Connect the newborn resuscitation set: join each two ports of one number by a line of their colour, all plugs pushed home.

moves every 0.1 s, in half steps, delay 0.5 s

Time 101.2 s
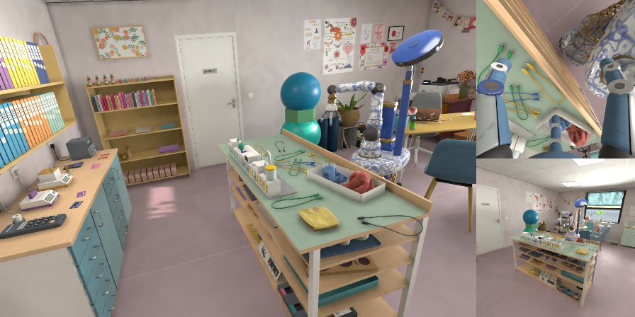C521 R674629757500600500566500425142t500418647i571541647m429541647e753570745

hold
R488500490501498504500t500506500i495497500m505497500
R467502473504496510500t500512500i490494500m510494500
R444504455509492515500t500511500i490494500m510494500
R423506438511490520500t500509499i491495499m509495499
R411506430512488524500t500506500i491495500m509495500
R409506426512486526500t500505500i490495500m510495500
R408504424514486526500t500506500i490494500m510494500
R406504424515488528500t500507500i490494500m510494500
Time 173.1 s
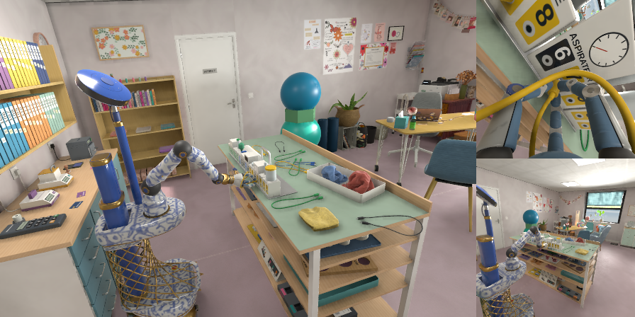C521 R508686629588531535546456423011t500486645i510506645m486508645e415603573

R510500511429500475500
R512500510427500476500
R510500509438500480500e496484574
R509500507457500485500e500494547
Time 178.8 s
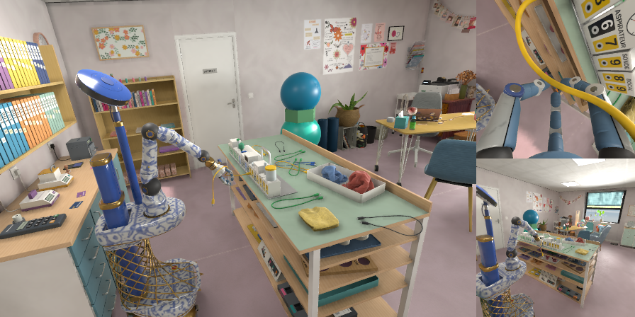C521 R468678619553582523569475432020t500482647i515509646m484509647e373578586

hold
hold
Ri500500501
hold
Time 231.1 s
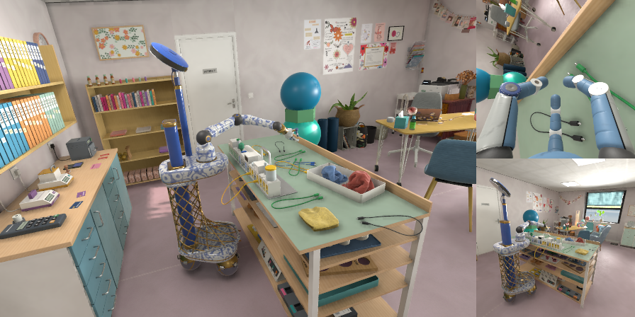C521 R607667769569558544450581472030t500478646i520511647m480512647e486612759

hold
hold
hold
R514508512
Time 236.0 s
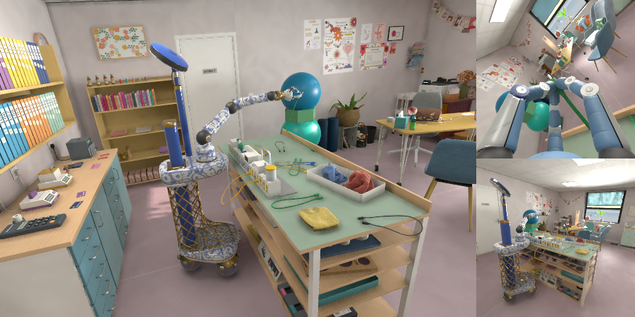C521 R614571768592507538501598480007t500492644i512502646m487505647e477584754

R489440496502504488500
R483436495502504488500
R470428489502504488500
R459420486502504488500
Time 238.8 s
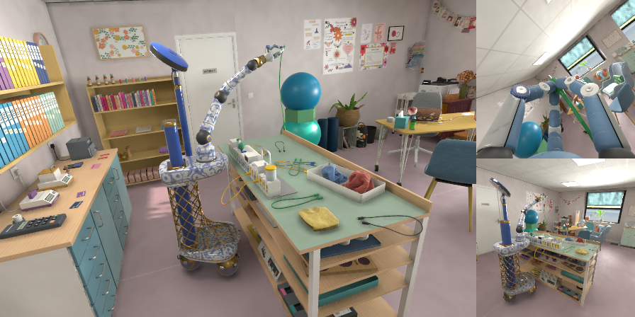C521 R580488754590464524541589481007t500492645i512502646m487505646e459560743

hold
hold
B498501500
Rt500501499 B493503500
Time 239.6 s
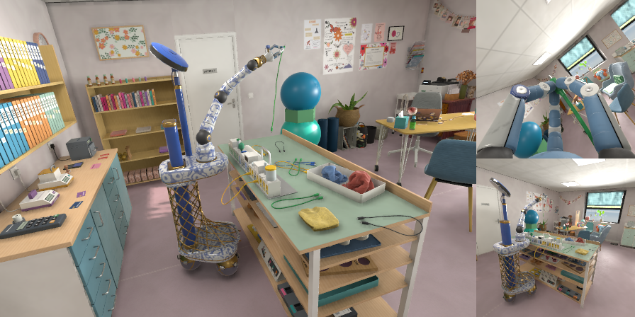C521 R580488754590464524541589481007t500492645i512502646m487505646e459560743

B463514500
B459515500
Rm510497495 B455517500
B451518501
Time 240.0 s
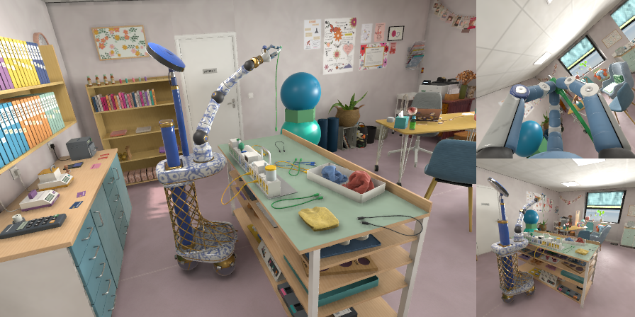C521 R573488755590464524541589481007t500492644i512502646m487505646e453560743

B449519501
B448520500
B447520500
B447520500
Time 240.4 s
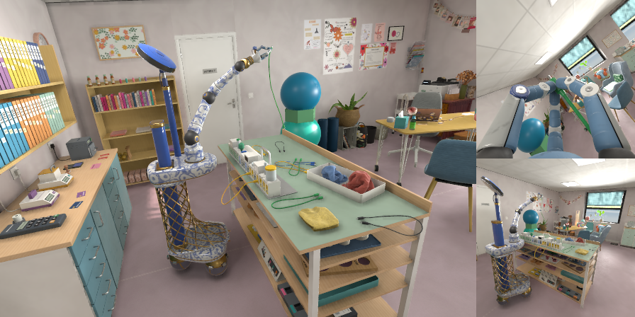C521 R557487756590464524541589481007t500492644i512502646m487506647e436560745

R498498498 B447519500
B449519500
Ri490499496 B452518500
B455517500
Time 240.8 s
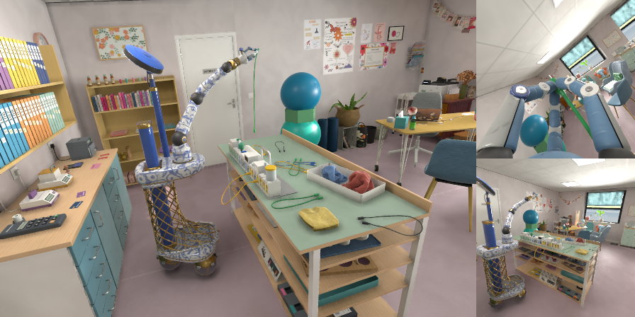C521 R531488759590464524541589481007t500492644i512502646m487505646e413560747

B458515500
B463514501
B469512501
B474510500
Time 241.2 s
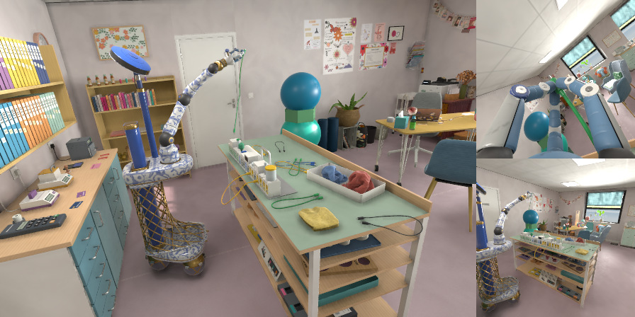C521 R506487761590464524541589481007t500492644i512502646m487505646e388560749

B480507500
B486505500
B493503500
hold
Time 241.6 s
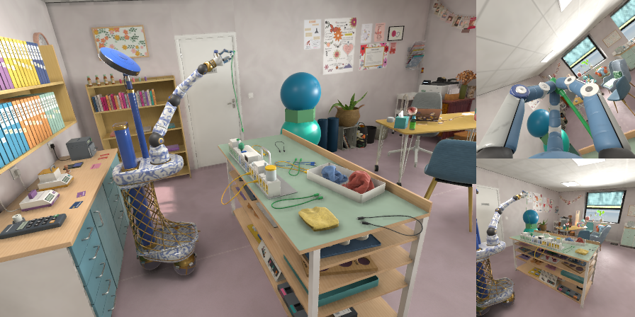C521 R487487763590464524541589481007t500492644i512502646m487505646e368560751

hold
hold
hold
hold
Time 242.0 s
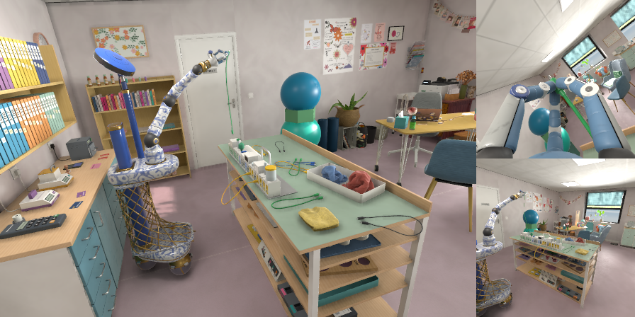C521 R479487764590464524541589481007t500492644i512502646m487505646e358560752

hold
hold
R490498500
R481498497
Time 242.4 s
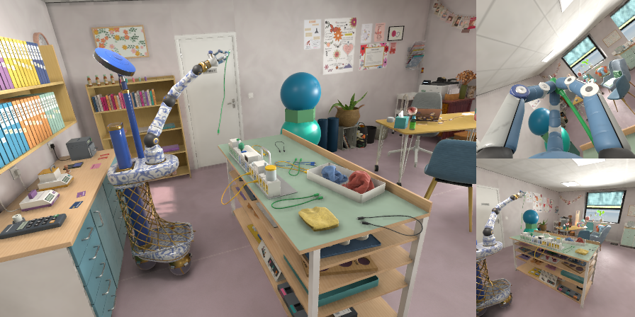C521 R479487764590464524541589481007t500492644i512502646m487505646e358560752

R469500487m509496495
R463506474500498502500
R460526466501496506500
R462552466502496510500m510497496
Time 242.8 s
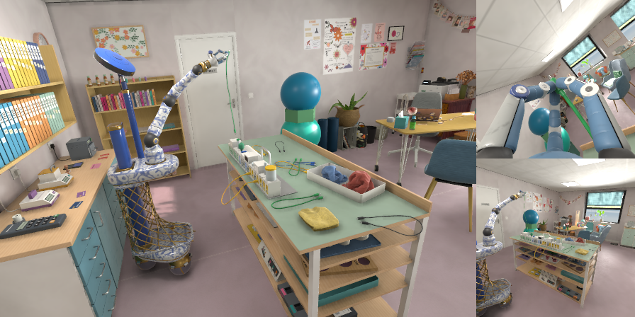C521 R479487764590464524541589481007t500492644i512502646m487505646e358560752

R466580467503496516500
R468600467501494520500
R468608467502492522500m510497495
R468612467502492524500
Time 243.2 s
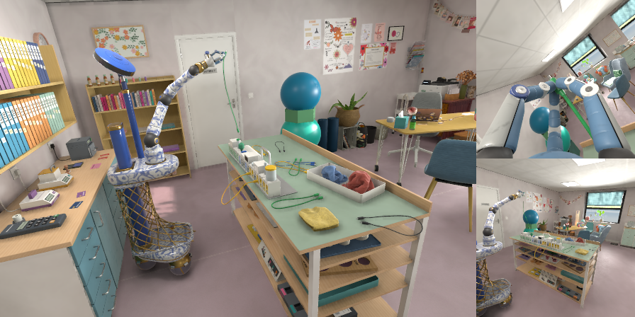C521 R472489760590465525540590482007t500492644i512502646m487505646e350558754

R468612469502494524500
R470612466502494524500t500501500
R470612466502494524500
R470612468502494524500
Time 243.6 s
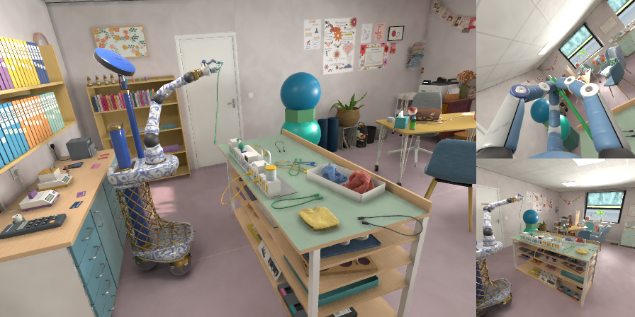C521 R465505755592473528532593484007t500492644i512502646m487505647e334555757

R478610475504494524500
R487610482504494524500
R498612490502496524500e504492489
R507610495502496524500e512490484
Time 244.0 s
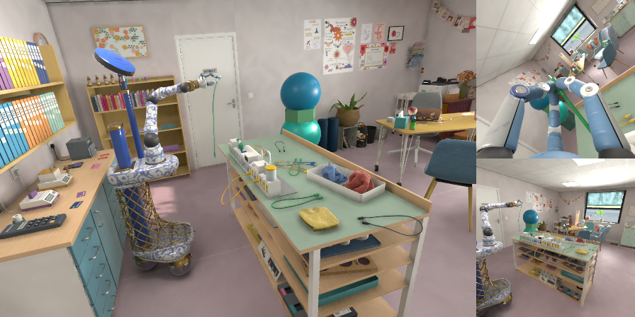C521 R456533747594489533516598488007t500491644i512502646m487505646e324555758

R510610498502496524500e520490485
R510612500502496524500e524492484
R510610500502498524500e530492483
R510608500502498522500
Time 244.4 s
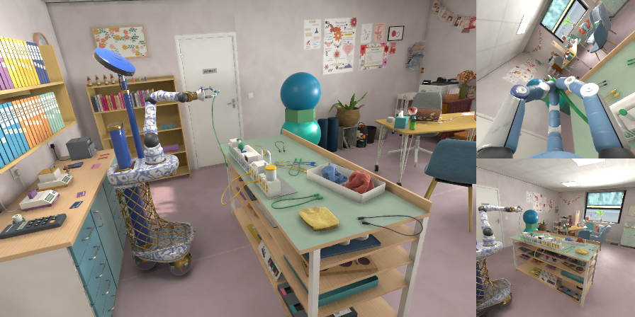C521 R451555743593501537502600491007t500492644i512502646m487505646e321555759

R512610502502498522500
R514610502502498524500
R514608502500498524500
R512608502500498524500e563522512
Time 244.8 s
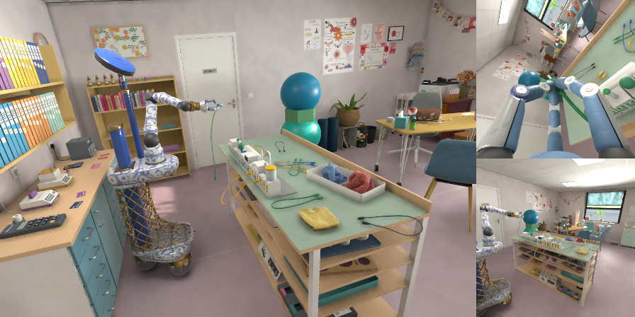C521 R453583742590517540484598494007t500492644i512502646m487505646e325553755

R512610502502500524500e569534523
R514610502502500522500e571540525
R514610500500500522500e571546525
R512610500500500522500e569550523
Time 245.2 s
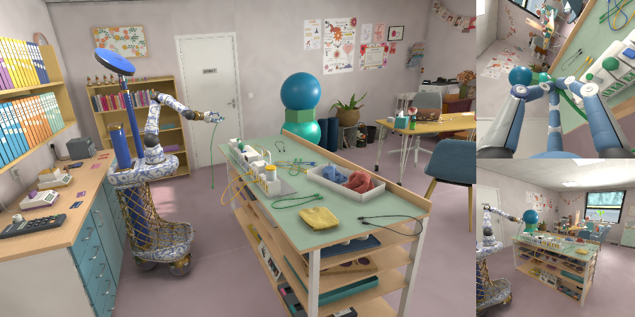C521 R455604743586529542470595495007t500492644i512502646m487505646e335553752

R512610502502500522500t500502499m505498498e566554519
R512610502502502522500e564558518
R512608502499502520500t500496502i502503502m496503503e559562517
R511608502499502518500t500499501i498501500m499501501e555564513
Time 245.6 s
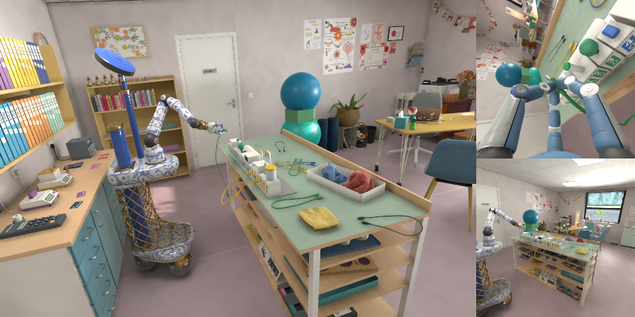C521 R458632743579544543453588496004t500492644i510502645m489504645e350559756

R510608500501502516500t500503499i493498497m504498498e554568509
R510602500500500514500t500500501i501501501m500500501e548568508
R506582501500500510500t500499500i499500500m501500500
R504556499499502506500t500501500m502499500
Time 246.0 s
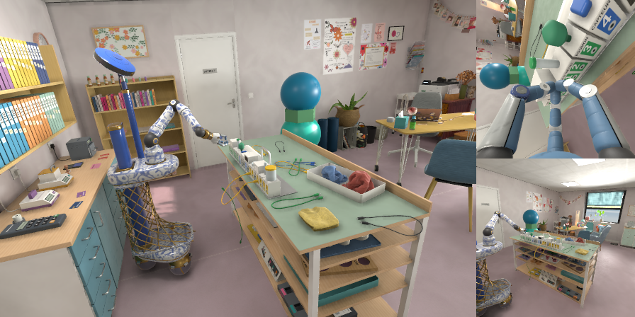C521 R460657743571556543439579498000t500492644i508502645m493504644e365572761

R500528500t500500501i499500500m500500501
Rt500503499i496498498m504498498
Rt500499501i501501501m499501501
R500498498i502501501
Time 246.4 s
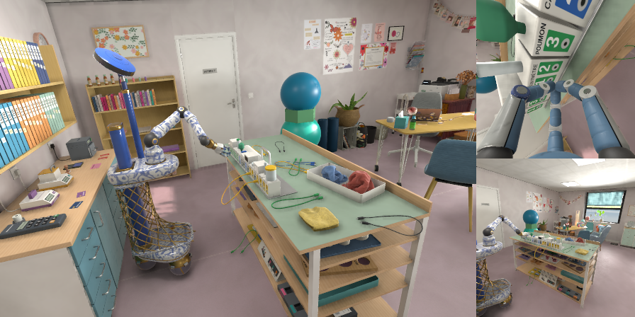C521 R462680744564563543430572499002t500491646i507504645m492505645e377587763

R498498498t500496501i504502501m497502501
R485490492500502502500t500492500i508504500m492504500
R467480483501504506500t500487500i512507500m488507500
R443482477505512517500t500484500i515509500m485508500
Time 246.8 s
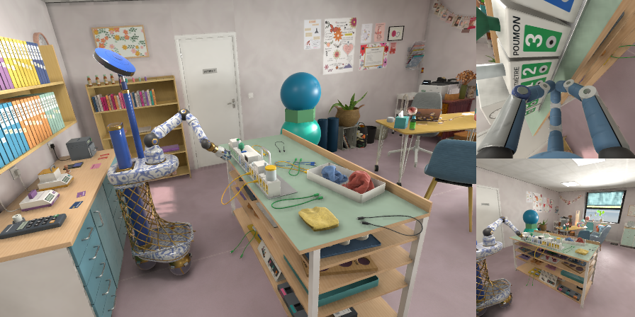C521 R462685744564565542429571499000t500491646i507504645m493504646e380592764

R425494474508522533500t500487500i512507500m488507500
R428520471507530541500
R442546469505532542500e497490494
R465570473505534542500e518520497
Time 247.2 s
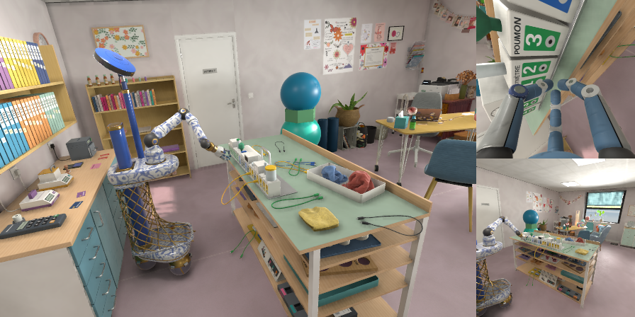C521 R460684743563565541428570500013t500485647i512507646m488507646e379591764

R484584476503536540500e534538494
R496590478500536538500e538548498
R503590479498538537500e540556495
R505592479496540535500e539560493
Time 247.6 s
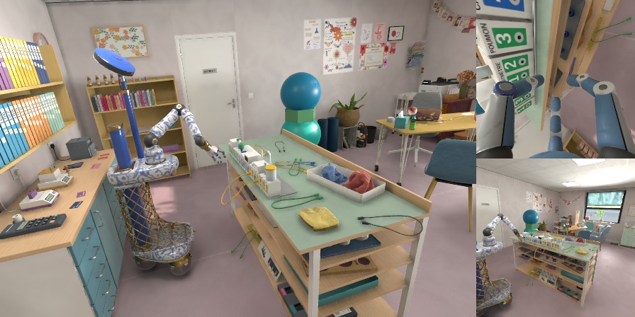C521 R446684738555575536417554514042t500470647i525514646m475514646e374581761

R507592481495540533500e537566494
R509590482493540532500e534576496
R509590482493542532500e530588499
R511590482490542528500
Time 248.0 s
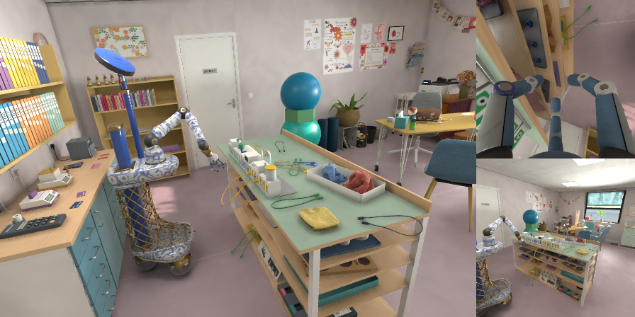C521 R441705732536590525412523541045t500470647i526515646m474515646e380588761

R514586486488542526500
R519560493489534520500
R524530500492524513500
R517512503495514507500
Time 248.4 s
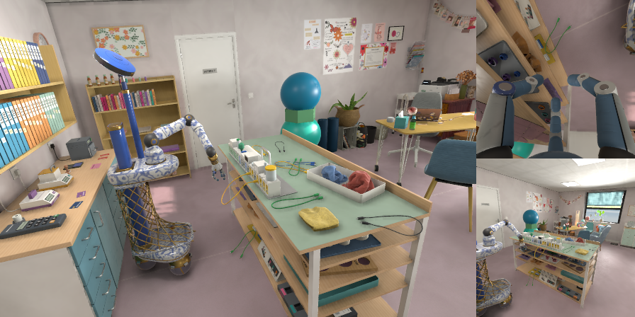C521 R442723728519597514422506563045t500470647i526515646m474515646e389603759

hold
hold
hold
hold
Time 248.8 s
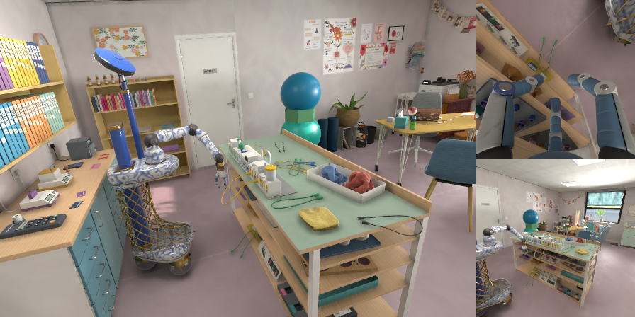C521 R445741724500600503445498584045t500470647i526515646m474515646e393623758

R500504500
R500512500e500512500
R500520500e498522502
R500528500e500530502
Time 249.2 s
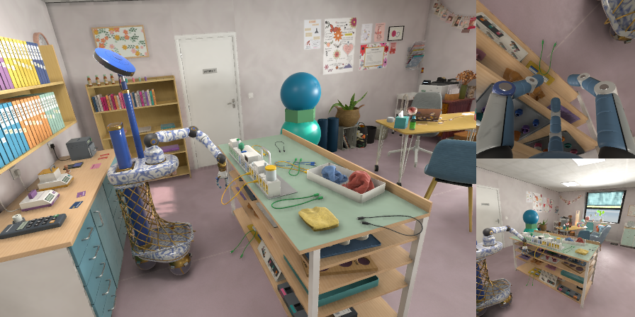C521 R446742724498600501449498586045t500470647i526515646m474515646e394627758

R500536500e500536500
R500544500e500544500
R500552500e500550500
R500558500e502556498
R500550500e500548500
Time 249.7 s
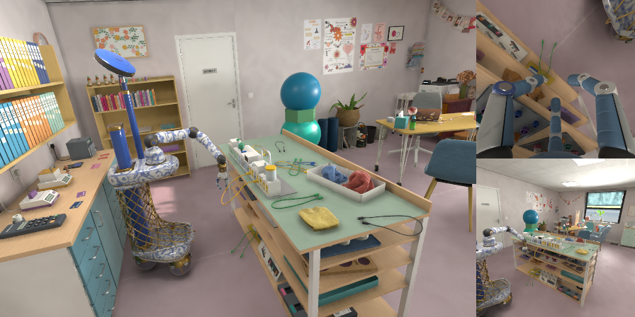C521 R446745724498600501449498586045t500470647i526515646m474515646e394630758

R500546500e500544500
R500544500e500544500
R500542498e500544500
R500536498e500536500
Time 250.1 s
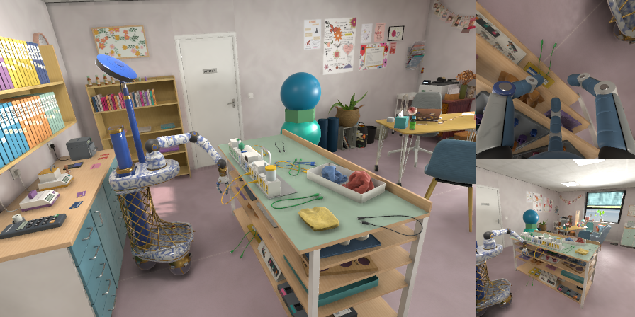C521 R446755724498600501449498586045t500470647i526515646m474515646e394640757

R500538500e500538500
R500542500e500542500
R500540500e500540500
R500536500e500536500
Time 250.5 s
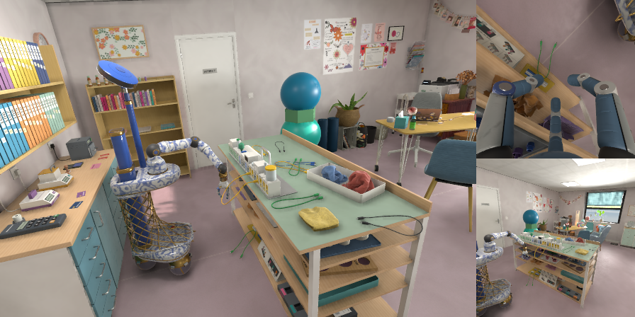C521 R446766724498600501449498586045t500470647i526515646m474515646e394650757

R500538500e498540502
R500546500e500546500
R500546500e500546500
R500544500e500544500
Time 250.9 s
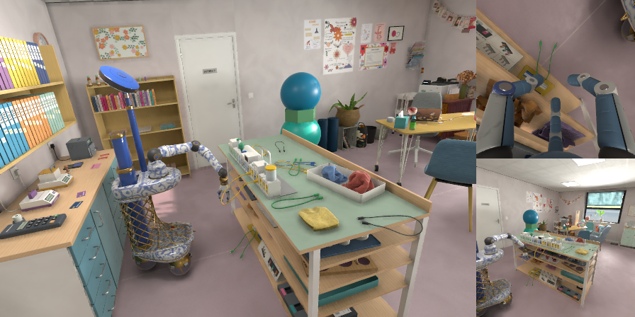C521 R446773724498600501449498586045t500470647i526515646m474515646e394659757

R500542500e500542500
R500542500e500542500
R500542500e500542500
R500540500e500540500
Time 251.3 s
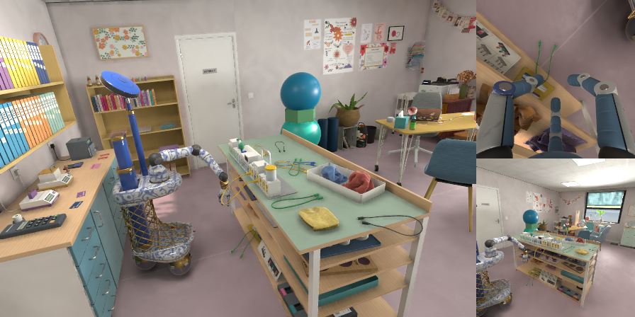C521 R446784724498600501449498586045t500470647i526515646m474515646e394668757

R500540500e500540500
R500538500e500540502
R500534500e499538504
R500526500e497530505
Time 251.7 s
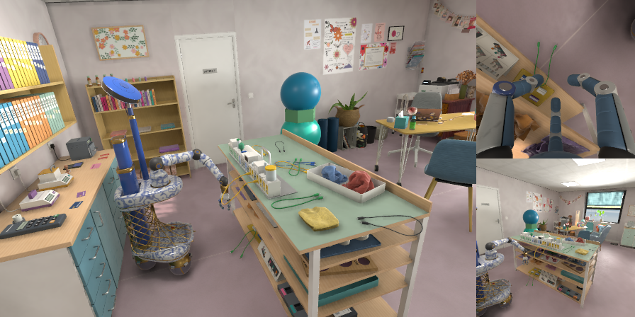C521 R446792724498600501449498586045t500470647i526515646m474515646e394678757

R498518500e498520502
hold
R500502500
hold
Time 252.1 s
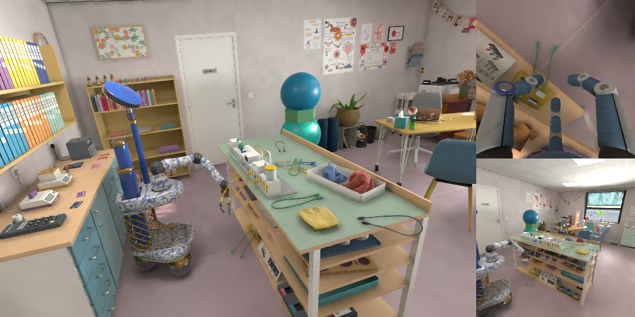C521 R446802724498600501449498586045t500470647i526515646m474515646e394687757

R500502500
hold
hold
R500504500
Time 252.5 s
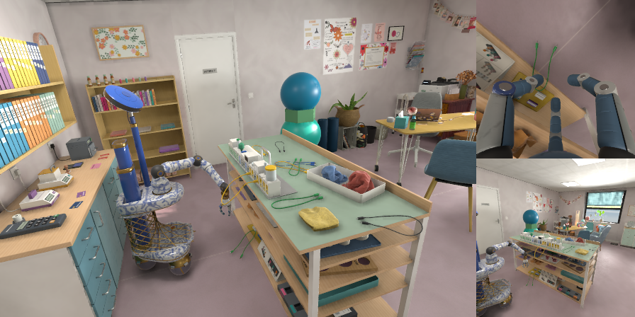C521 R446806724498600501449498586045t500470647i526515646m474515646e394692758

R500510500e500510500
R500520500e500520500
R500528500e500528500
R500534500e500534500
R500544500e500542500
R500552500e502550498
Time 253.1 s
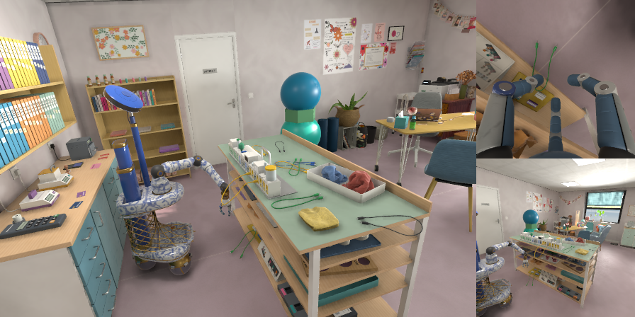C521 R446807724498600501449498586045t500470647i526515646m474515646e394692758

R500552500e502550498
R500548500e500548500
R500542498e498546502
R500540500e498542502
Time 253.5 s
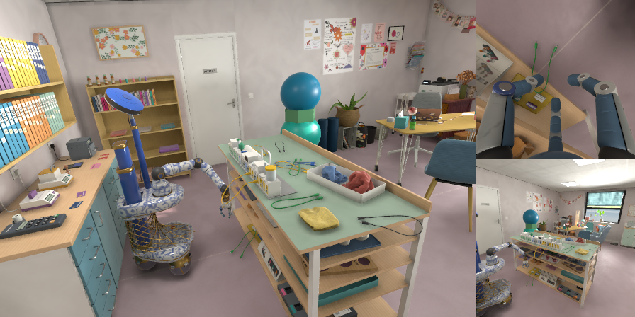C521 R446812724498600501449498586045t500470647i526515646m474515646e394698758

R500542500e500540500
R500546500e502544498
R500546500e500546500
R500544500e500544500
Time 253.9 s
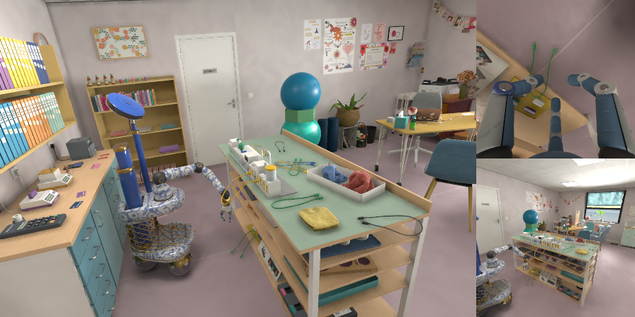C521 R446824724498600501449498586045t500470647i526515646m474515646e394709757

R500540500e500540500
R500538500e500538500
R500536500e498538502
R500540500e500540500
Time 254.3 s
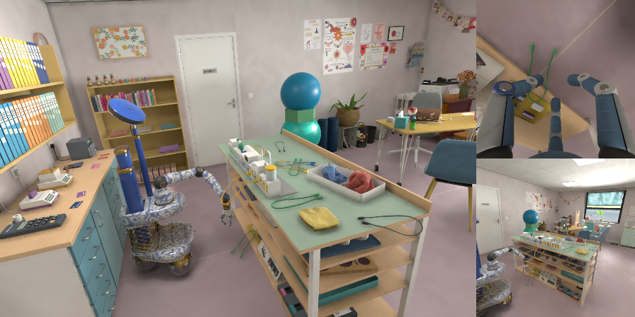C521 R446834724498600501449498586045t500470647i526515646m474515646e394718757

R500542500e500542500
R500542500e500542500
R500540500e500540500
R500540500e500540500
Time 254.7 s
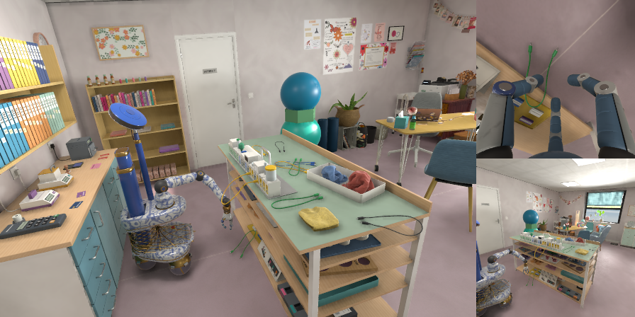C521 R446842724498600501449498586045t500470647i526515646m474515646e394728757

R500542500e500542500
R500542500e500542500
R500540498e500540500
R500540500e500540500
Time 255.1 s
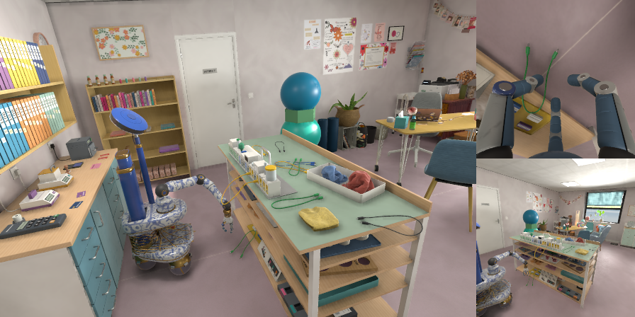C521 R446852724498600501449498586045t500470647i526515646m474515646e394737757

R500538500e498542502
R500532500e498534502
R500524500e498526502
R500514500e502514502
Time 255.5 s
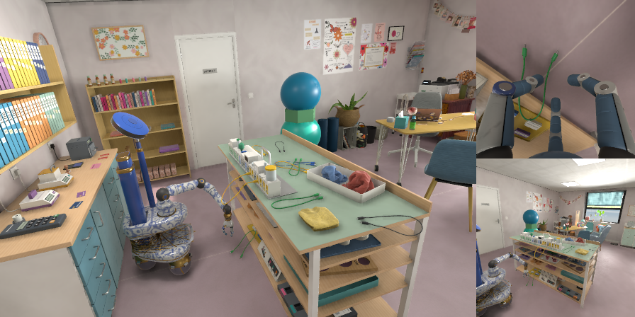C521 R446860724498600501449498586045t500470647i526515646m474515646e394746757

Re500506500
hold
hold
R500520500
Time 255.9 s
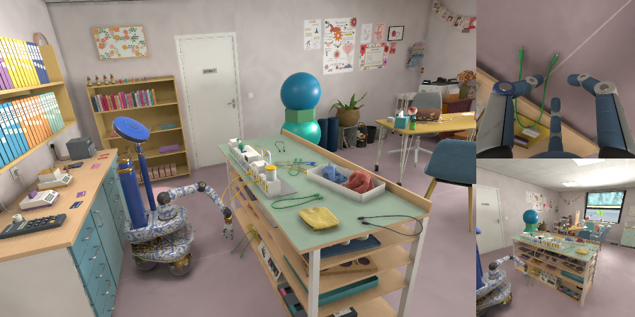C521 R446870724498600501449498586045t500470647i526515646m474515646e394754757

R498540500
R498560500
R500572500
R498576500500498500500
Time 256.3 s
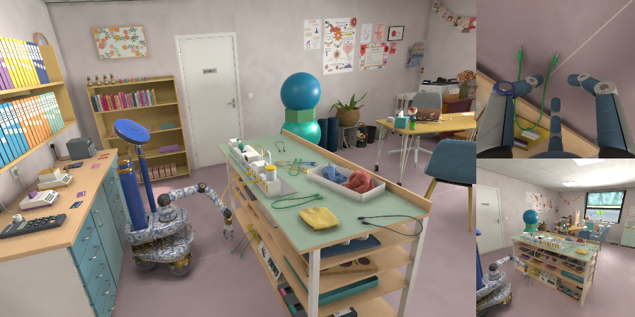C521 R446871724498600501449498586045t500470647i526515646m474515646e394756758

R498572500
R500558500
R500538500
R500518500
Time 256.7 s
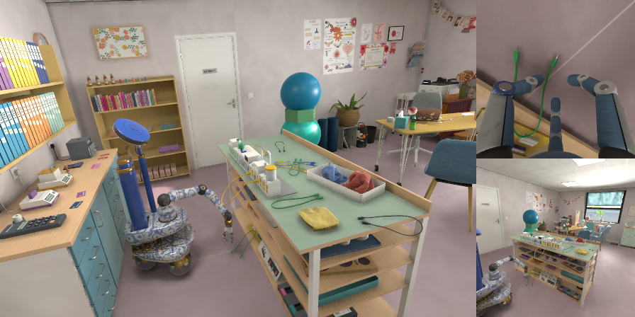C521 R446877724498600501449498586045t500470647i526515646m474515646e394762756

R500506500
hold
hold
R498520500
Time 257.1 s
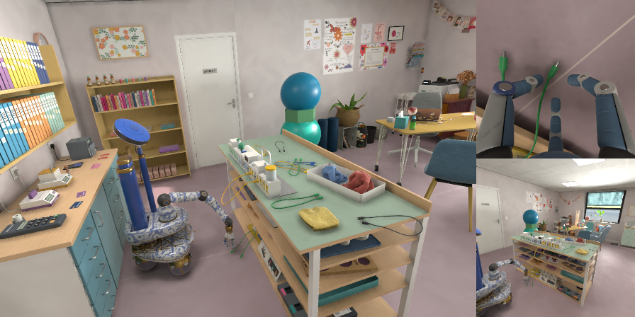C521 R446894724498600501448498586045t500470647i526515646m474515646e395775751

R498540498500504500500
R498544498
R500538498
R500530498502502500500
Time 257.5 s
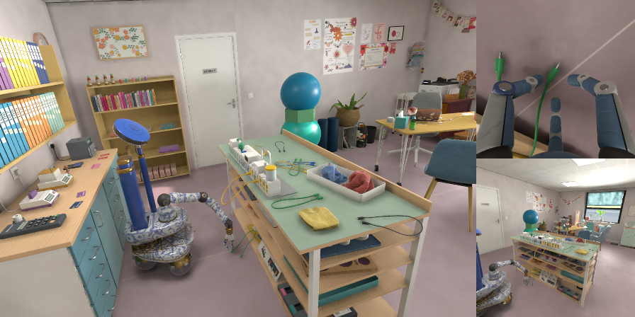C521 R446897724498600501448498586045t500470647i526515646m474515646e395777750

R500524500
R500520500
R500518498t500503500i498499500m502499500
R500510500500500498500t500509500i494496500m507496500
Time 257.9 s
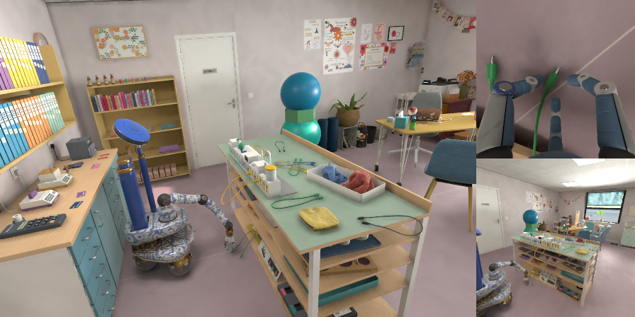C521 R446903724498600501450498587045t500470647i526515646m474515646e394783748

Rt500512500i491495500m510494500
Rt500513499i490495500m510493500
Rt500514499i490494500m510494500
Rt500512499i490494500m509494500
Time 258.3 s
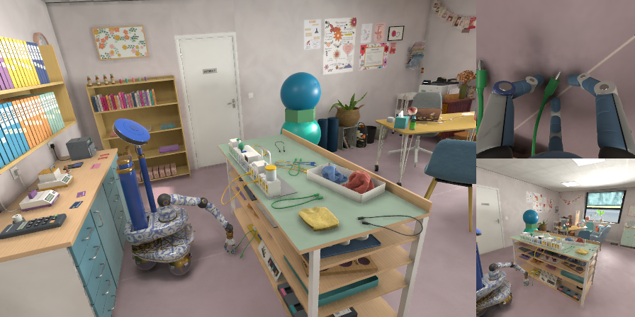C521 R446909724498600502451498587045t500470647i526515646m474515646e394788744

Rt500503498i497498498m504498498
R496508501500500502500t500506496i493496495m508496495
Rm509496494
Rt500509497i493495496m507495497
